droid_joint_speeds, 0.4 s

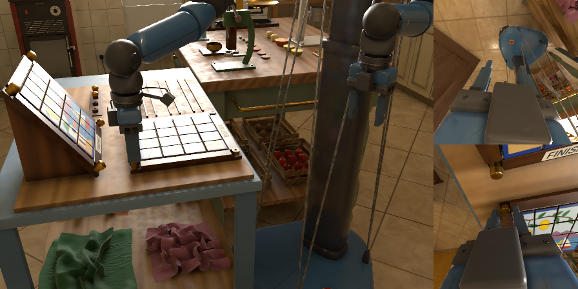R joints -11 37 46 0 -83 42, 629 -114 939, 1 0 -100, -52 -85 0, 32. L joints 4 -41 139 0 -99 -4, 190 223 995, -1 0 -100, 0 -100 0, 56. Torso joints 842. Base. Camera 1085 626 1399, -62 -63 -46, -71 70 -1

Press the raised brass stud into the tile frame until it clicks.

[0.00, -0.01, 0.06, 0.00, -0.04, 0.00, 0.66, 0.00, 0.00, 0.00, 0.00, 0.00, 0.00, 0.40, 0.000, 0.000, 0.000, 0.000]
